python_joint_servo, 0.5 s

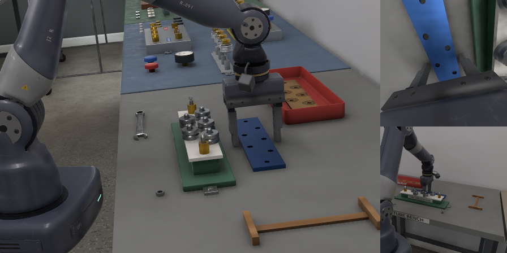R joints -13 34 85 0 61 -92, 509 106 12, 0 0 -100, -97 -26 0, 72. Torso joints 399. Base. Camera 620 -1034 454, -19 92 -34, 98 17 -9
arm.servo_j([-0.231, 0.593, 1.475, 0.001, 1.068, -1.599])
arm.gripper.move(0.072)
torso.move(0.399)
base.move(0.000, 0.000, 0.000)

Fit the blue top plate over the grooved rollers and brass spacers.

arm.servo_j([-0.232, 0.594, 1.472, 0.000, 1.072, -1.598])
arm.gripper.move(0.029)
